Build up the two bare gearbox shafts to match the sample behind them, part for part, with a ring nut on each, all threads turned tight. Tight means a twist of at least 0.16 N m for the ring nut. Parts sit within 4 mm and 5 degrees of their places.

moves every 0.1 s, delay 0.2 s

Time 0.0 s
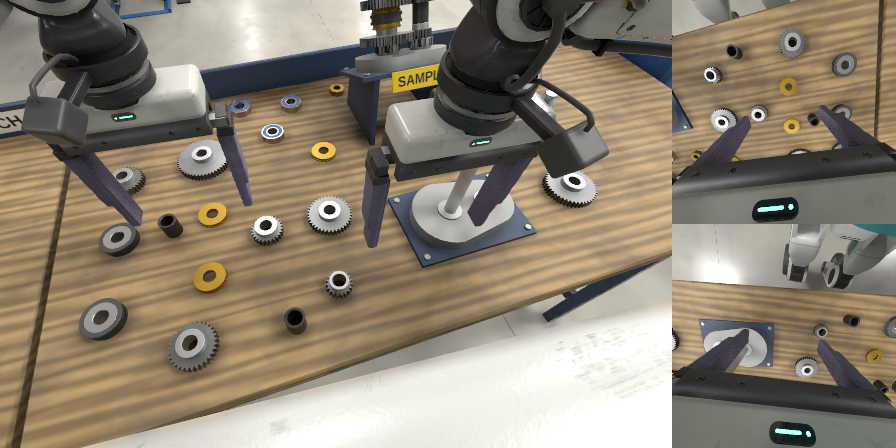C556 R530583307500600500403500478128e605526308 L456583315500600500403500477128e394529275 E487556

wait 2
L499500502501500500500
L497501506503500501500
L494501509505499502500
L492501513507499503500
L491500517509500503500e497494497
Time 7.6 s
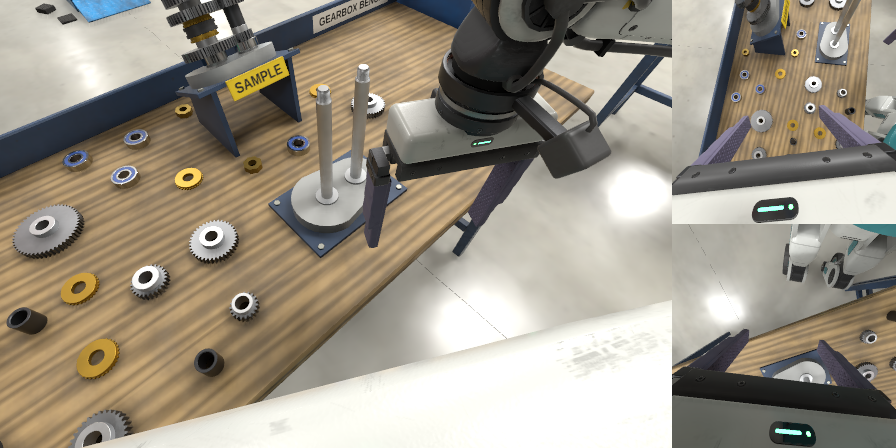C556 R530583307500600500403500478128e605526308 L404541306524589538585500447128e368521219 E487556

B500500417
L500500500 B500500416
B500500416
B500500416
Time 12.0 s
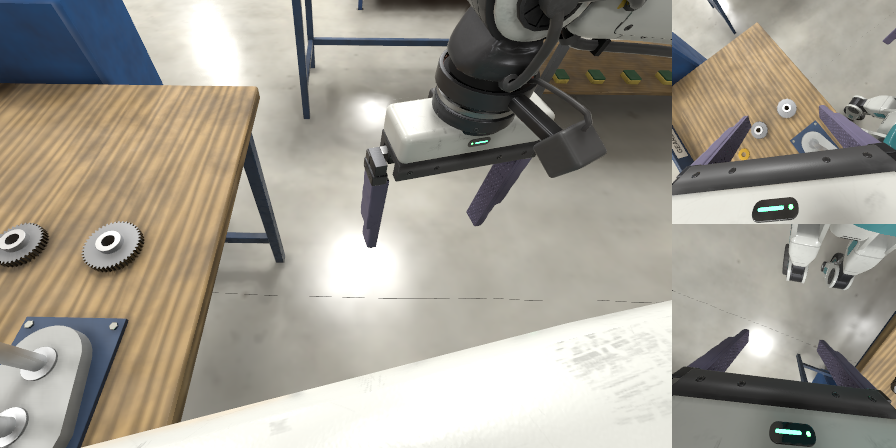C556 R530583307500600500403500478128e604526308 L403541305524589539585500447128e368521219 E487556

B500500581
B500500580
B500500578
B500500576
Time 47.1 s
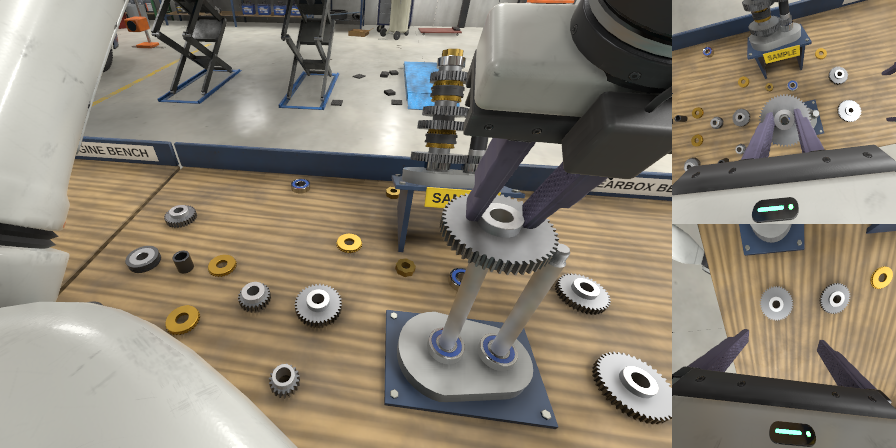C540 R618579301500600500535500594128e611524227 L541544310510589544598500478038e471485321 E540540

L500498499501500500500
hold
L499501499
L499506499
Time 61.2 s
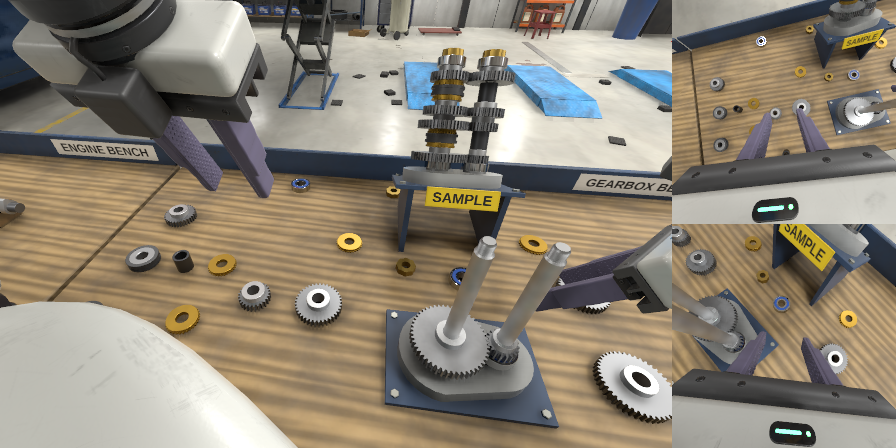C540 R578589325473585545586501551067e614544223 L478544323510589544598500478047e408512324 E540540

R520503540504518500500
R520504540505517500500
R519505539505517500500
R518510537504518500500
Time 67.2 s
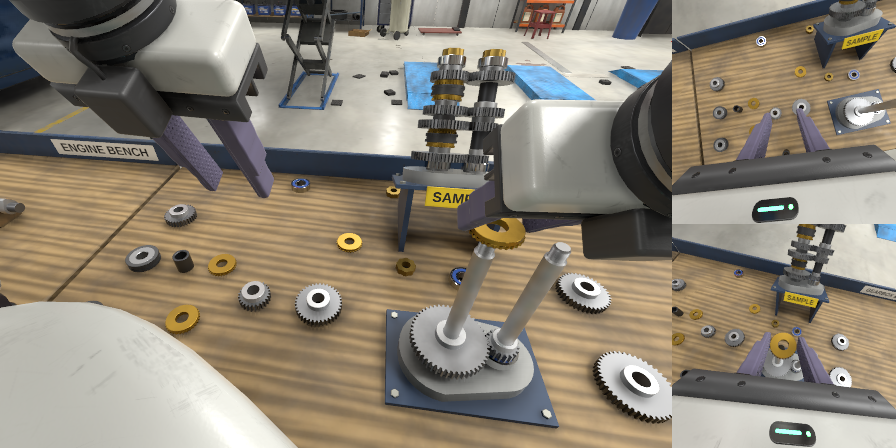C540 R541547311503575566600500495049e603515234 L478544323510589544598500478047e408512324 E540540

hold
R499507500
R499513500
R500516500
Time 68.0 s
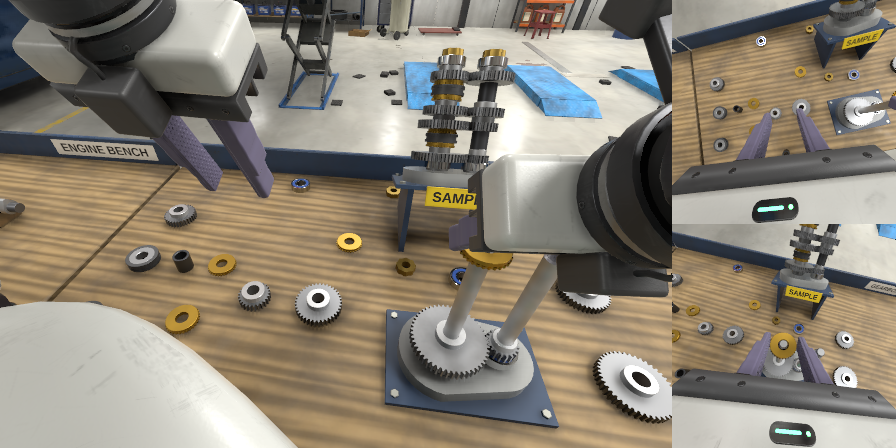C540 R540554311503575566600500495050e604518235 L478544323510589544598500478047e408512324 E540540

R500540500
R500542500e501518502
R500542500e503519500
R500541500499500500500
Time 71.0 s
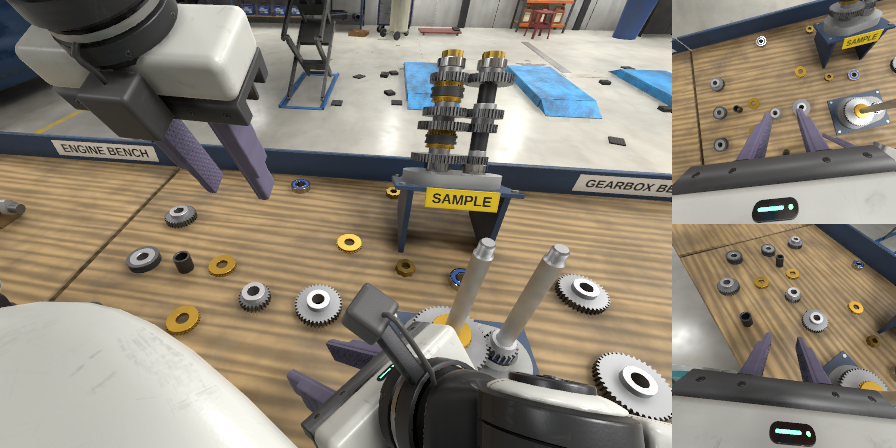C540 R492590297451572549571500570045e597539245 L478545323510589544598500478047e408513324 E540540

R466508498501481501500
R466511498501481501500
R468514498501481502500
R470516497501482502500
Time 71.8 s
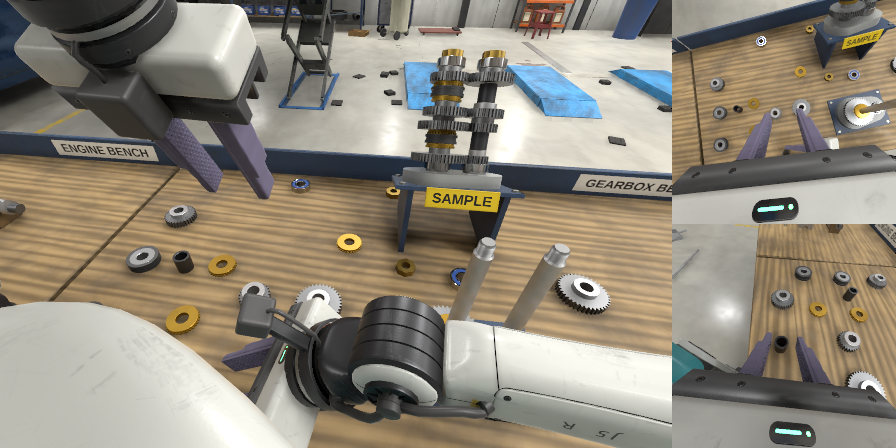C540 R466599295430569520527500596045e583544255 L478545323510589544598500478047e408512324 E540540

hold
R500500500
hold
hold
R500507500
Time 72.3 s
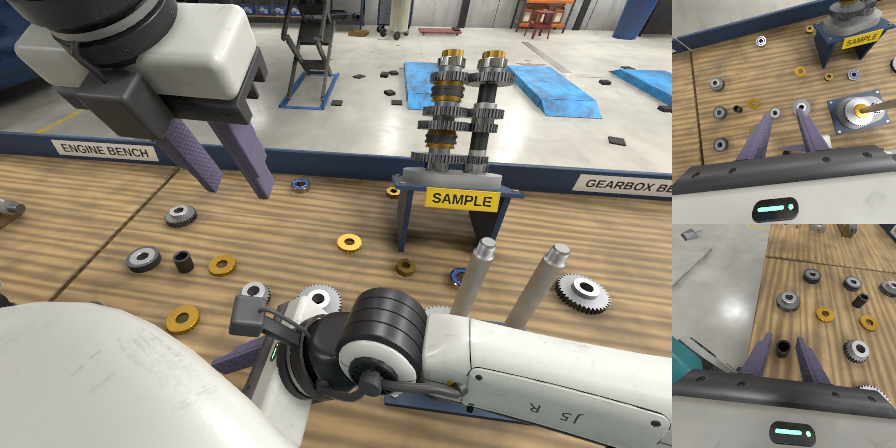C540 R463600295428568515521500598045e581546256 L478545323510589544598500478047e408512324 E540540

R500514500
R500514500
R500510500
hold
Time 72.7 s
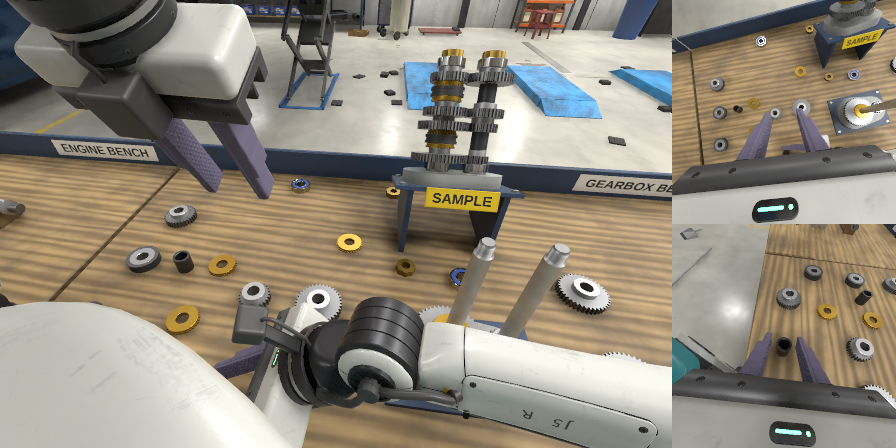C540 R463605295428568515521500598045e580549255 L478545323510589544598500478047e408512324 E540540

hold
hold
R501500500500500500460
R500500500500500500460
R500500500500500500460
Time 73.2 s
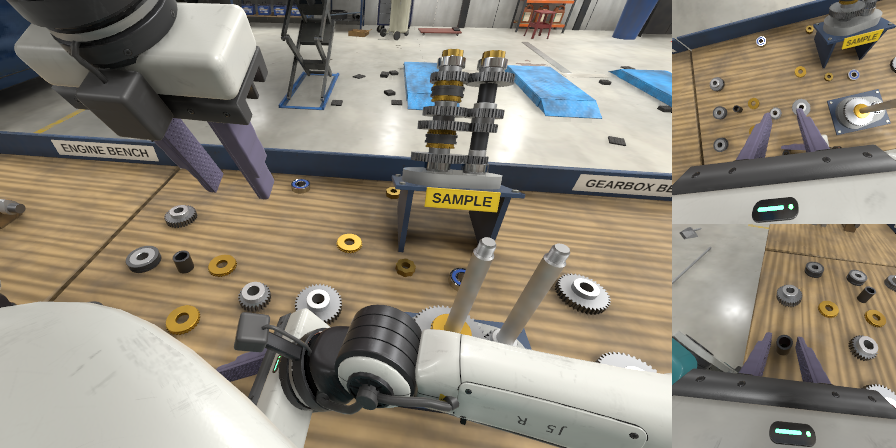C540 R463606295428568515521500598045e580549255 L478545323510589544598500478047e408512324 E540540

hold
hold
R500500500500500500471
hold
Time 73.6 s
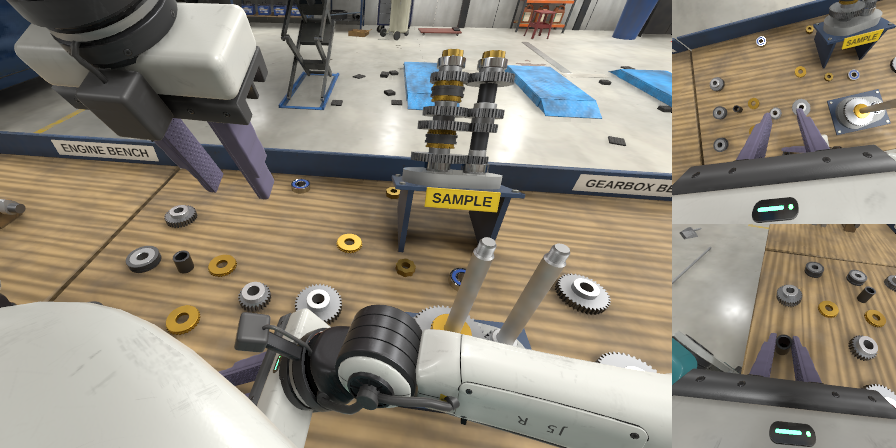C540 R463606295428568515521500598029e580549255 L478545323510589544598500478047e408512324 E540540

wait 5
R510491498
R520481496
R525475495500500500500
R527473496e524482487
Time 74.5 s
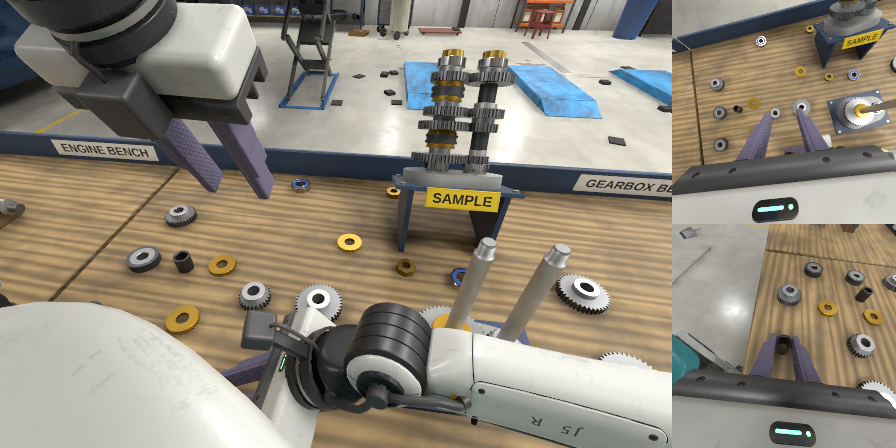C540 R468602294428568516521500598028e584547253 L478545323510589544598500478047e408512323 E540540

R531468500500501500500
R534463503500502500500
R535460505499502500500
R536459507500502500500
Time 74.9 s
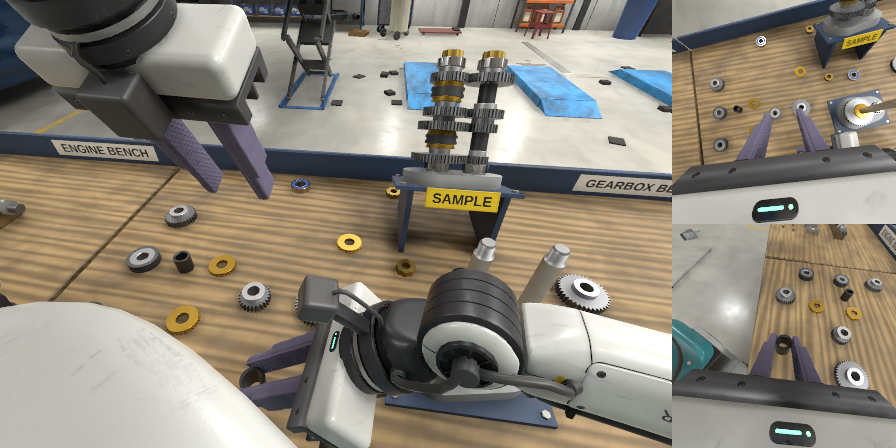C540 R479590293429568517523500597028e593541249 L478545323510589544598500478047e408512324 E540540

R536459508500503500500
R536459507500503500500
R536459507500503500500
R536460508
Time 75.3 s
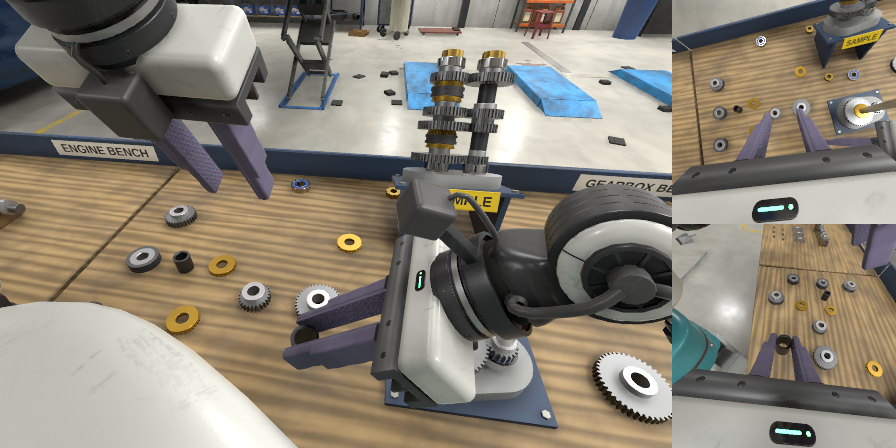C540 R495572296430568520527500596028e602534240 L478545323510589544598500478047e408512324 E540540

R537461508499502500500
R539462508499503500500
R542466508500503500500
R546473509500503500500
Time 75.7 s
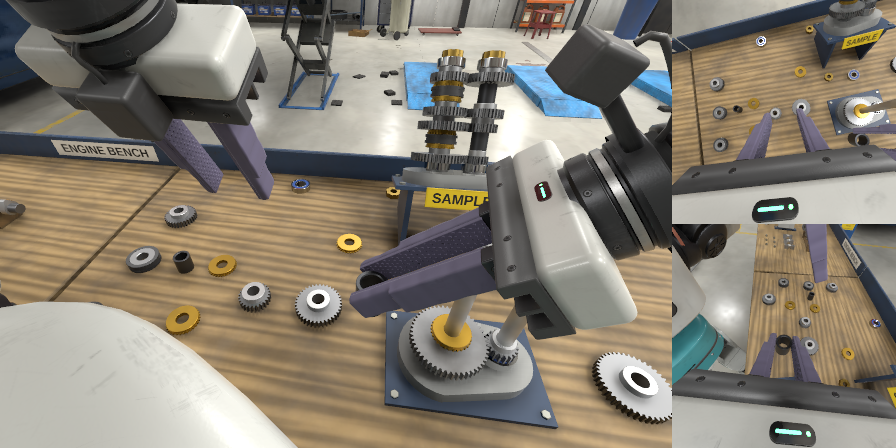C540 R511555299430568522530500595028e608529233 L478545323510589544598500478047e408512323 E540540

R550482510500503500500
R552489511500503500500
R553496511500503500500
R552501510500503500500
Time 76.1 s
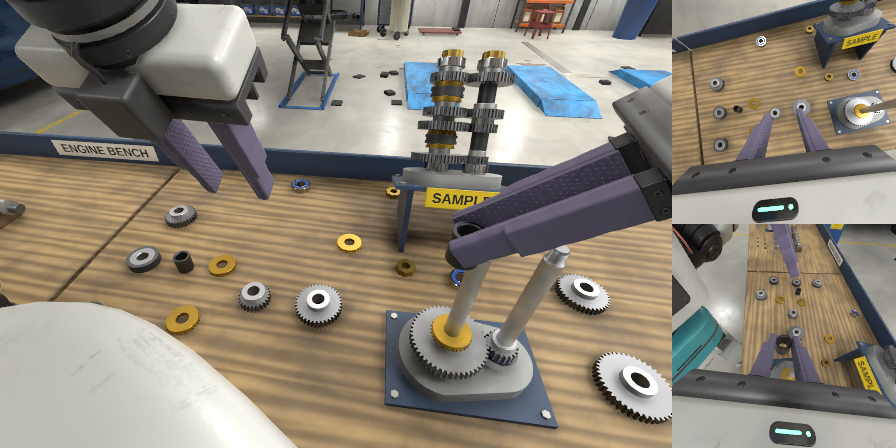C540 R532544303431568525534500594028e612526226 L478545323510589544598500478047e408512324 E540540

R544502508500503500500
R533501506
R518500504500501499500
hold
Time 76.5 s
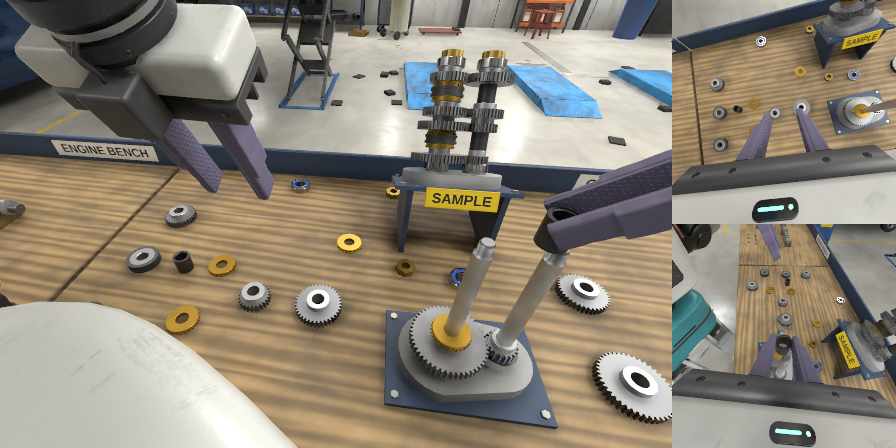C540 R552544307432568528538501592028e615528221 L478545323510589544598500478047e408512324 E540540

hold
hold
hold
R500507500e501499498
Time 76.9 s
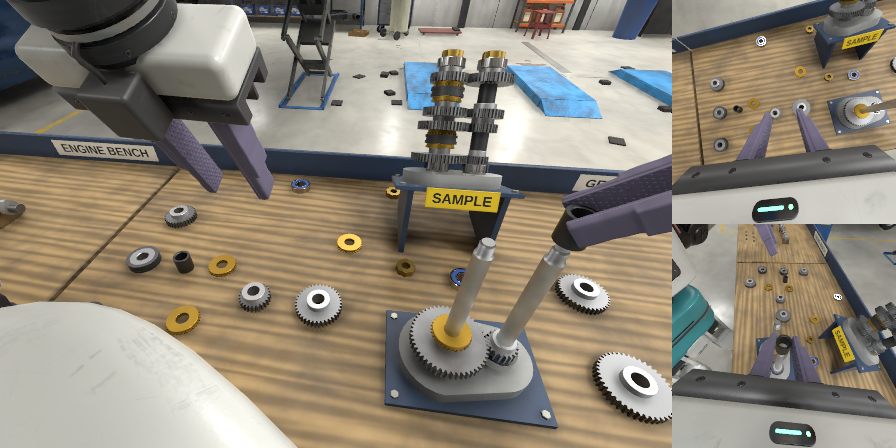C540 R555544308433568528539500592028e615528221 L478545323510589544598500478047e408512324 E540540

R500514501
R500516501
R500517500
R500520499
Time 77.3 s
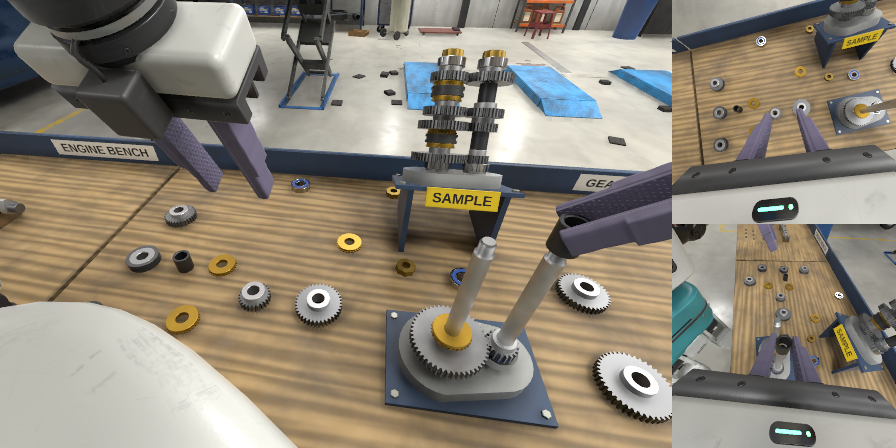C540 R555548308432568528538500592028e615529220 L478545323510589544598500478047e408512324 E540540

R500524499
R500532500
R501538500
R500541500
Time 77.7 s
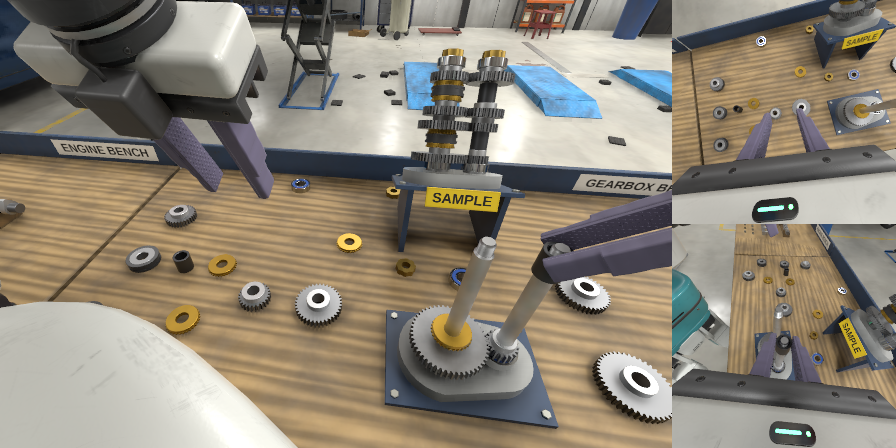C540 R555558308432568528539500592028e616533219 L478545323510589544598500478047e408512324 E540540

R500542500
R500542500
R500539500
R501530500
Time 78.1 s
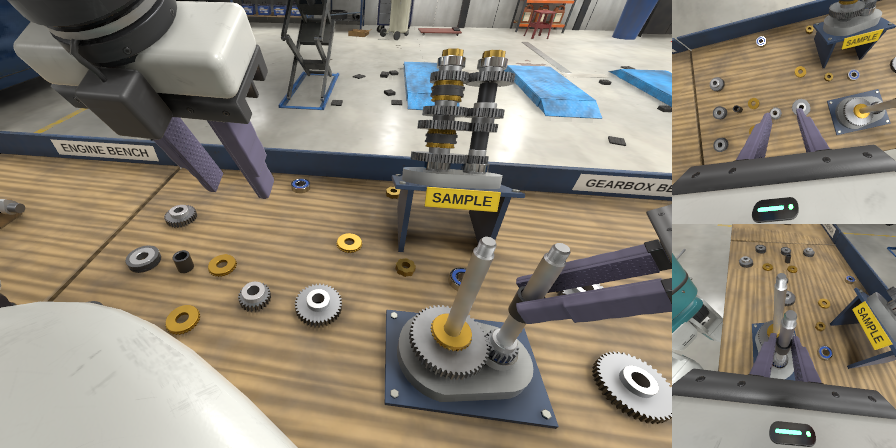C540 R555578308432568528539500592028e617545216 L478545323510589544598500478047e408512324 E540540

R500521500500500500510
R500511500500500499509
hold
R500501500
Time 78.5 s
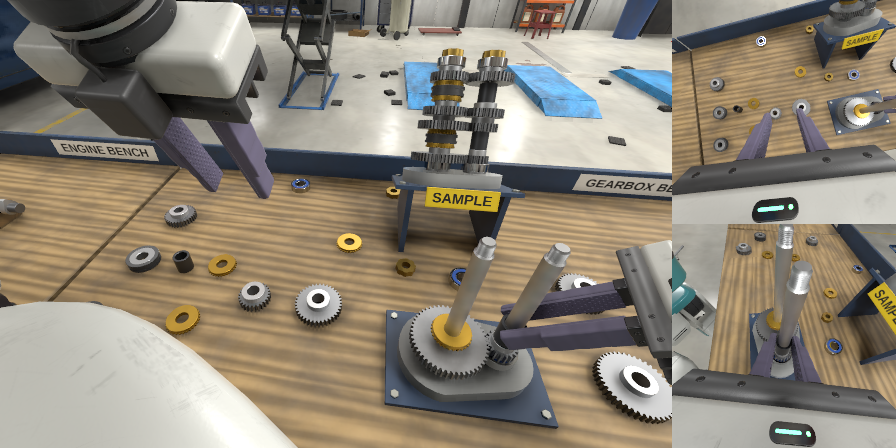C540 R555588308432568528539500592028e616549216 L478545323510589544598500478047e408512324 E540540

hold
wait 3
R512494495500501501500
R525488491500503501500
R537484489500506500500e510488475
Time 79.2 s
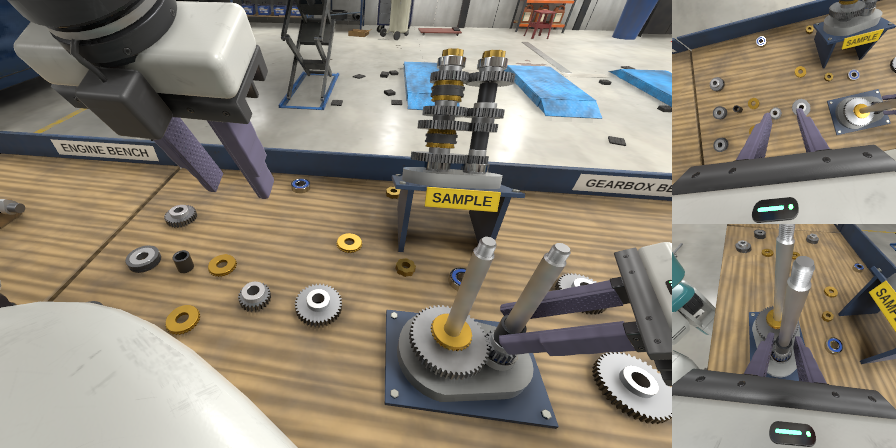C540 R556588307433568528538500592037e617549214 L478545323510589544598500478047e408512323 E540540

R543484488500509500500
R545486490500513500500
R544489493500516500500
R541491496500517500500
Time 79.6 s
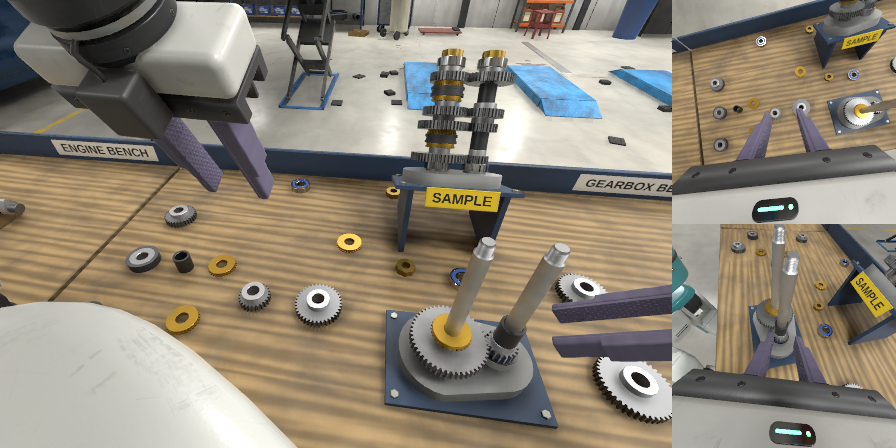C540 R572581303436568536549500587037e621545202 L478545323510589544598500478047e408512324 E540540

R539493497500517500500
R539495498499517500500
R539495499500518500500
R539497500500518500500
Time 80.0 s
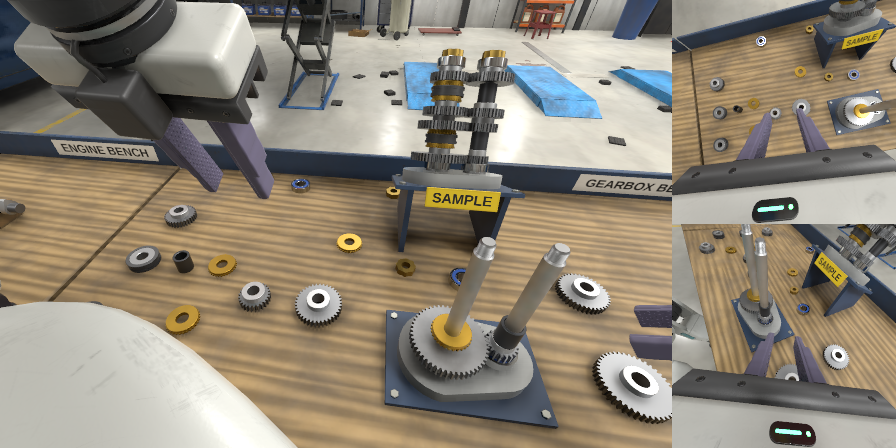C540 R588578301446568549567500574037e622544193 L478545323510589544598500478047e408512324 E540540

R539498501500517499500
R539499504500517499500
R537500505500517500500
R531501504500514500500
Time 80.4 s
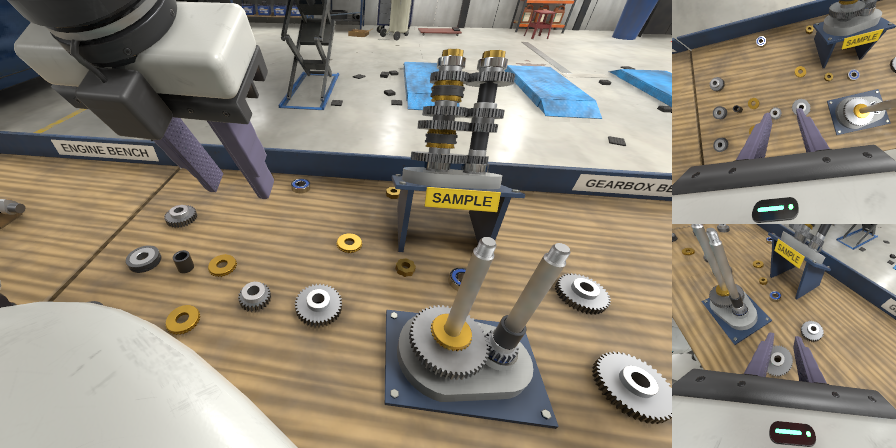C540 R605576301460568562584500554037e623542186 L478545323510589544598500478047e408512324 E540540

R523500503500510500500
R513500502500506500500
hold
hold
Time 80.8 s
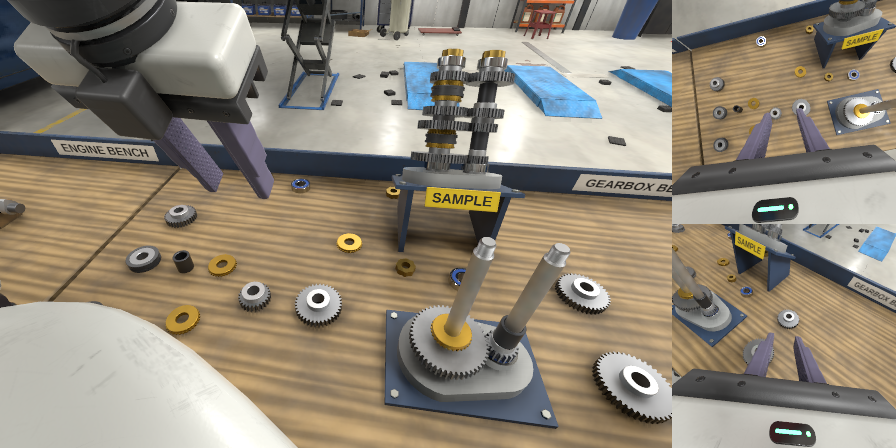C540 R619576303474568568593500536037e623541183 L478545323510589544598500478047e408512324 E540540

hold
hold
L500500500499501500500
L501501501498502500500
L502503503497504500500
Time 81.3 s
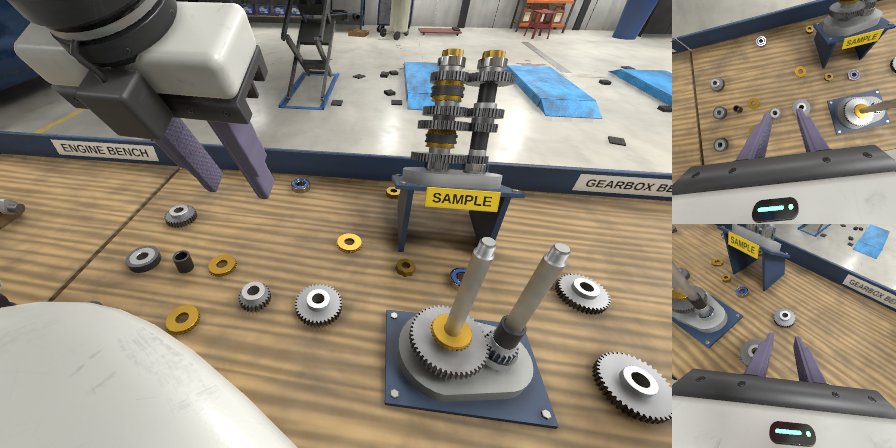C540 R620576303475568569594500534037e623541183 L478545323510589544598500478047e408512324 E540540

L503504504496506499500
L503505506495508498500
L504506508494509498500
L504508511493511497500
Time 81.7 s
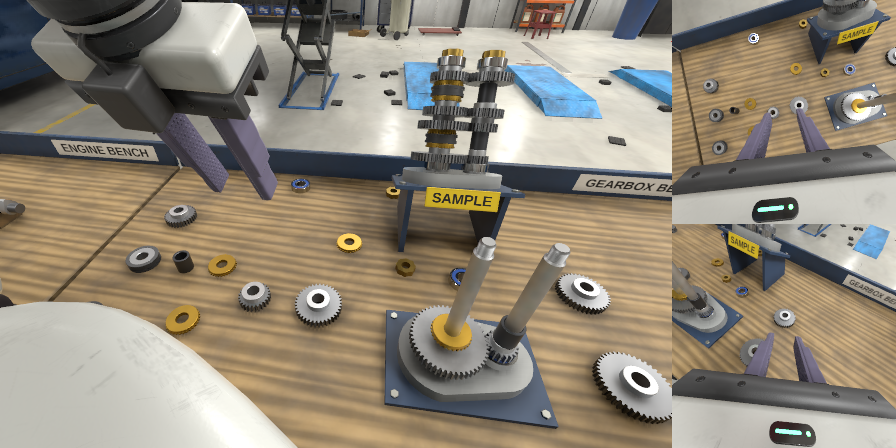C540 R620576303475568569594500534037e623541183 L479546325515592537595497469047e405517323 E540540

L503510513493512496500
L500511516494513496500
L498512520495513495500
L495514523496513493500
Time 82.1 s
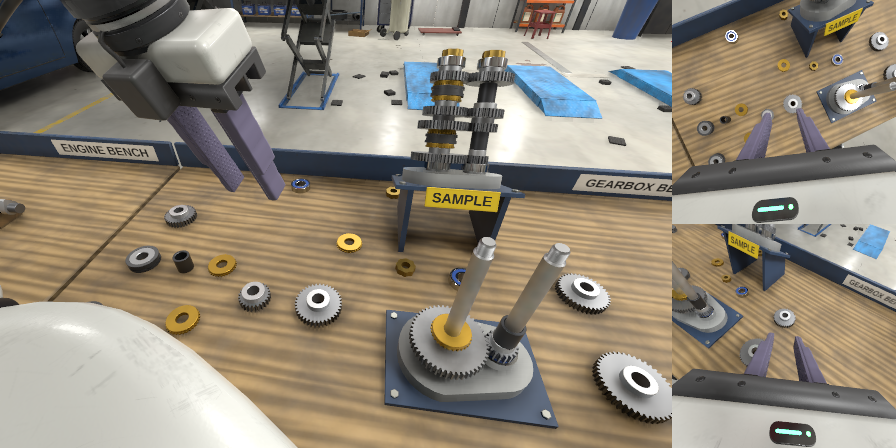C540 R620576303475568569594500534037e623541183 L480550329523594525589490456047e401524322 E540540

L491517526497513493500
L486520528499512493500
L481524530501511493500
L474527530503510494500
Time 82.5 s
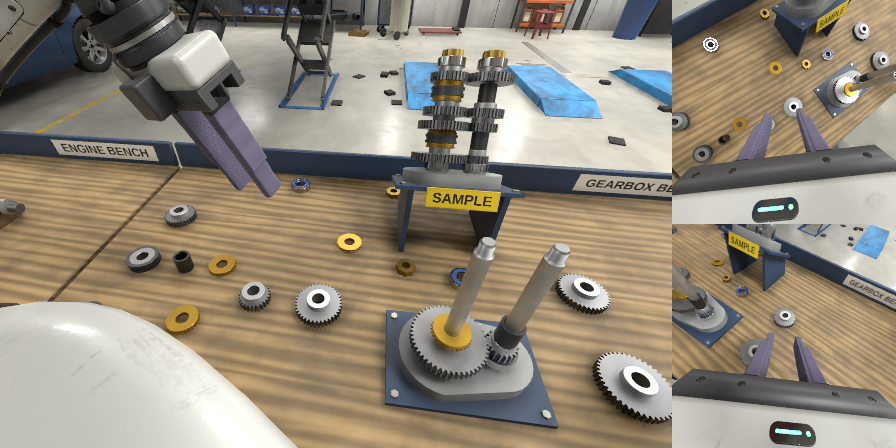C540 R620576303475568569594500534037e623541183 L477557340536592513577478440047e394536315 E540540

L468530529505509495500e483521468
L463532527507507497500e484517466
L458534524507506498500e486515466
L453536520508506500500e487514464
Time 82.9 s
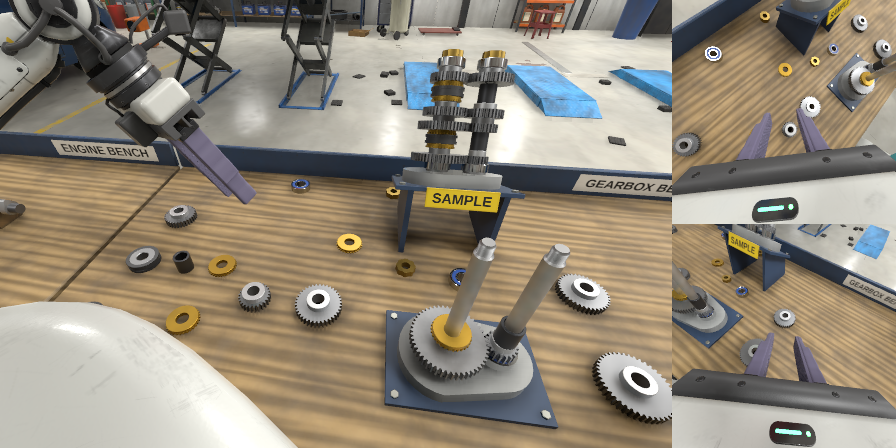C540 R620577303475568569594500534037e623541183 L465569353546588511565475429047e387548303 E540540

L450536515508505502500e489511465
L450535509508504503500e491507466
L450533505507504504500e493505468
L451530501506503505500e495503471
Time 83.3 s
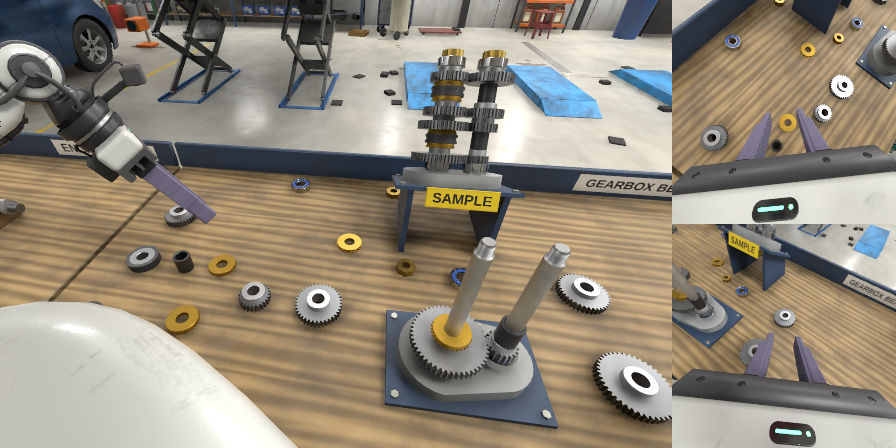C540 R620576303475568569594500534037e623541183 L445585361548586517559483421047e381553288 E540540

L455527498505503506500e496501475
L461523496505503506500e497500478
L467518495504502505500e498500481
L474514495502501504500e498498485
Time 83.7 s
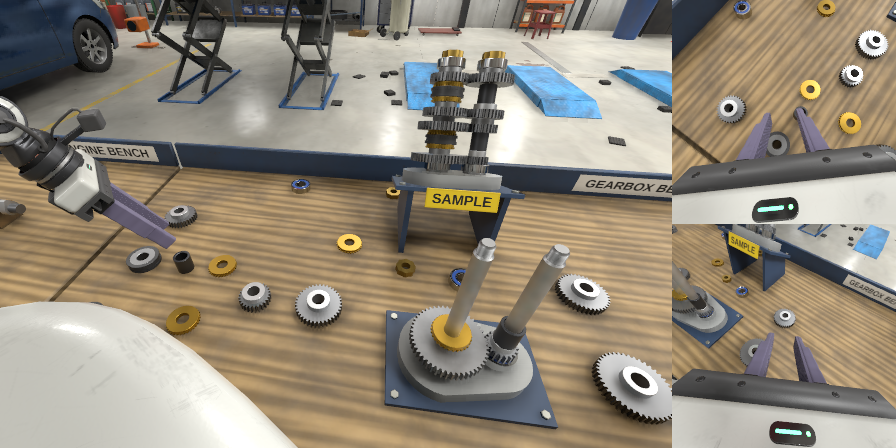C540 R620577303475568569594500534037e623541183 L422599360542588523555495417047e378555273 E540540

L482510496501501503500e499499491
L490505498
L497502499500500501500
hold
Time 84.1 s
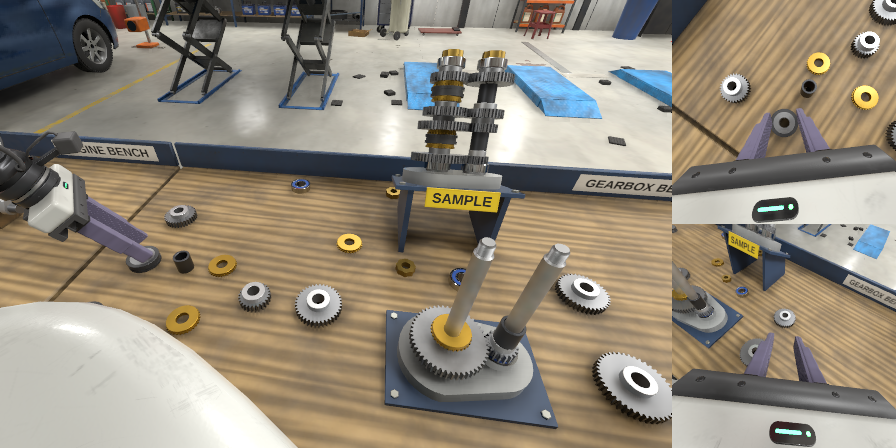C540 R620577303475568569594500534037e623541183 L414603359539589524554499416047e378555269 E540540

L500500500
hold
L500500500500500500526
hold
hold
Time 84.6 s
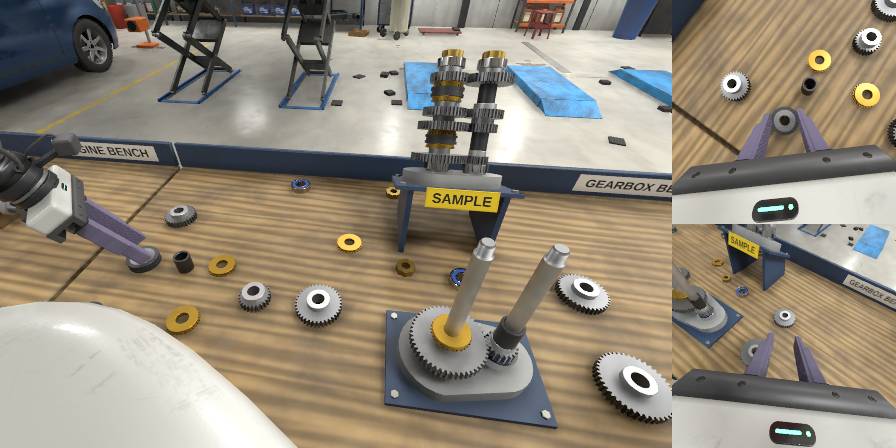C540 R620577303475568569594500534037e623541183 L414603359538589524554500416047e378555269 E540540

hold
hold
hold
hold
hold
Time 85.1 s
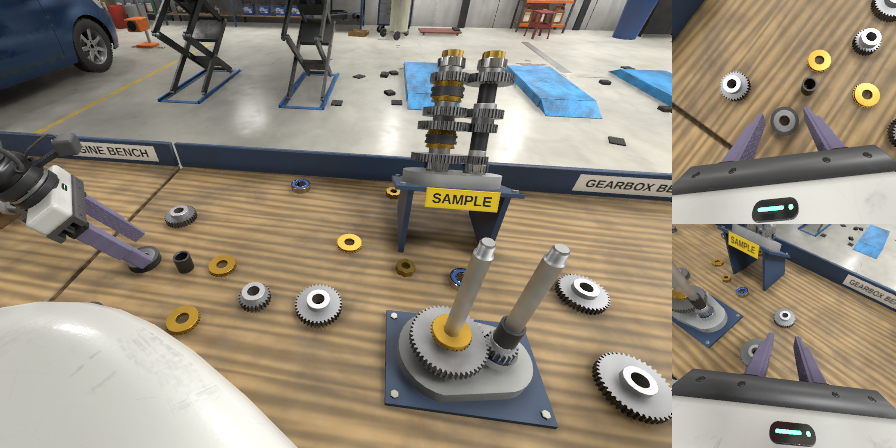C540 R620577303475568569594500534037e623541183 L414603359538589524554500416073e378555269 E540540

L500507500
L500513500
L499513501
L499510501
L500505500
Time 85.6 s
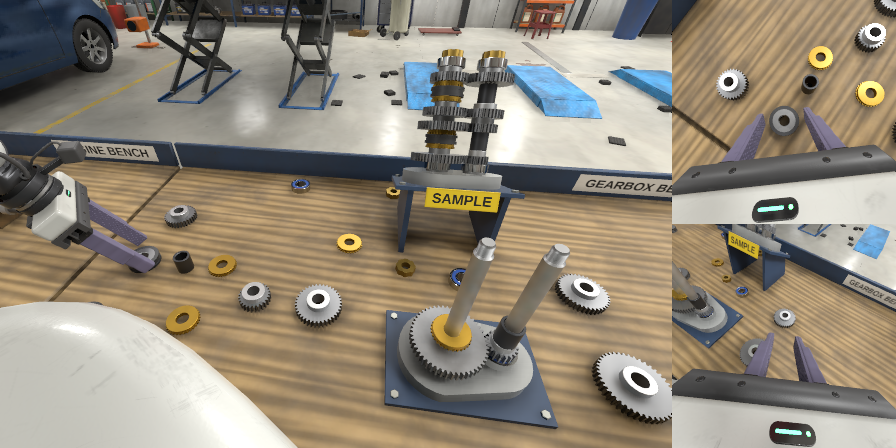C540 R620577303475568569594500534037e623541183 L414607359538589524554500416073e378555268 E540540

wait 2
L500500500500500500460
L500500500500500500460
L500500500500500500460
hold
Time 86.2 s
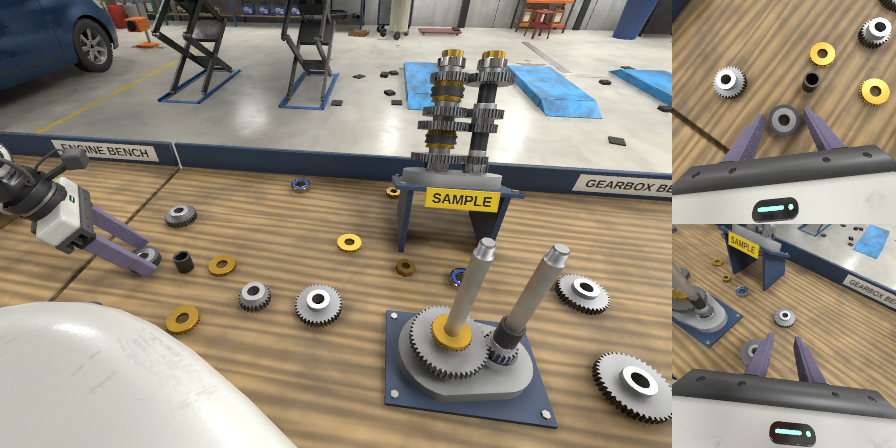C540 R620577303475568569594500534037e623541183 L414609359538589524554500416073e378555268 E540540

L500500500500500500460
L500500500500500500490
L500500500500500500490
L500500500500500500490
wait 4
L500486500
L502472499e499496502
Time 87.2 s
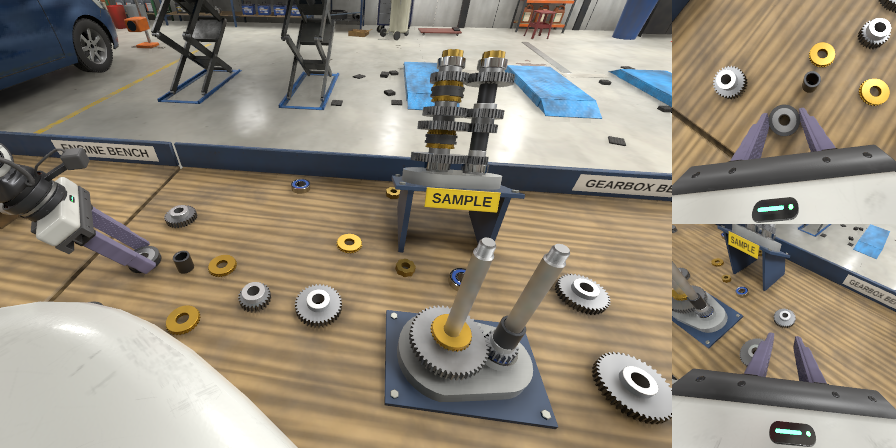C540 R620577303475568569594500534037e623541183 L413609359538589524554500416057e378555268 E540540

L511466496501502500500e499495503
L522466492501505500500e499495504
L534470487500508500500e499495506
L544474484500510500500e500495511
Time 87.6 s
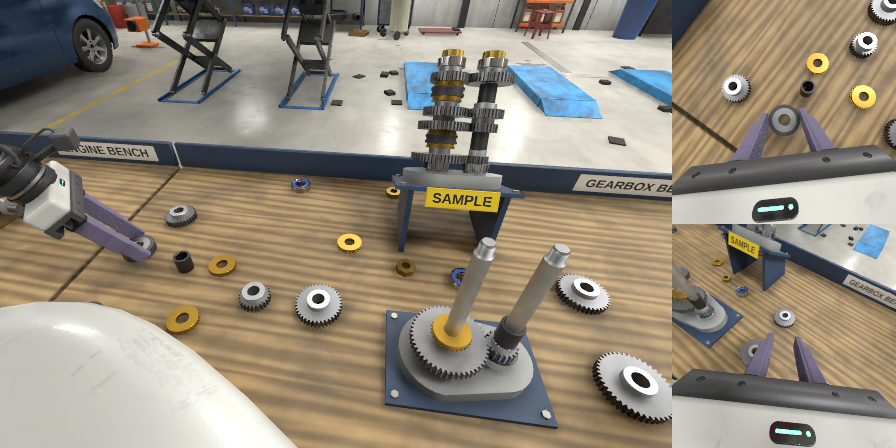C540 R620576303475568569594500534037e623541183 L417598357539589524552500415057e378553269 E540540

L548477482500511499500e500495512
L549478481500511499500e501495516
L549477481499511499500e502496522
L548477482499510499500
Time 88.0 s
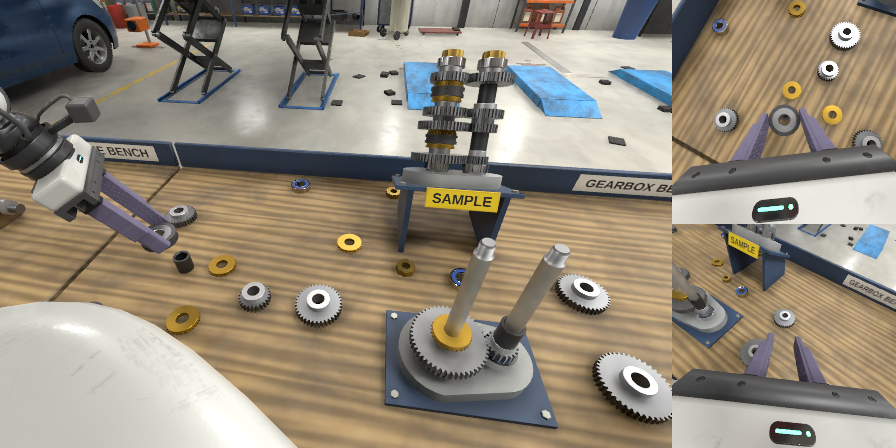C540 R620577303475568569594500534037e623541183 L435587350541589518539501408057e378551274 E540540

L548478482500510499500
L548477481500511499500
L548477481500511500500e510490538
L548477481500511500500e514489542
